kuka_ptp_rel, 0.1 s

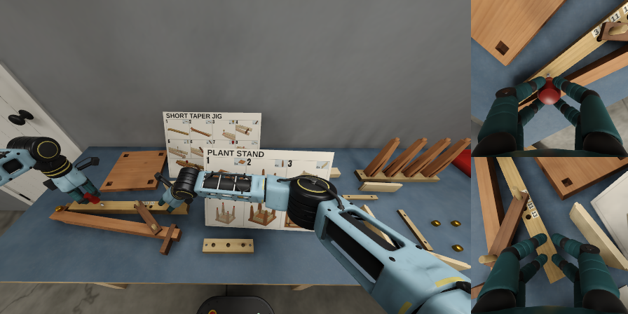R joints 67 -9 -91 70 56 -51 110, 448 244 75, 25 52 -82, 90 -43 0, 5, tips 19 -11 131, 19 10 131, -19 11 131, -19 -11 131. L joints 82 81 -93 84 90 -80 53, 441 519 114, -1 0 -100, -64 -77 0, 9, tips 19 12 131, 19 -13 130, -19 -14 131, -19 13 130. Torso joints 734. Base. Head 0 45. Camera 135 3 617, 70 0 -71, 0 -100 0

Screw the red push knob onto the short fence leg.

R: PTP_REL {A1 -0.30, A2 0.00, A3 -0.12, A4 -0.26, A5 -0.17, A6 0.29, A7 -0.14}
L: PTP_REL {A1 -0.43, A2 -0.08, A3 -0.02, A4 -0.19, A5 0.06, A6 0.61, A7 -0.09}
L: GRIP(0.0)
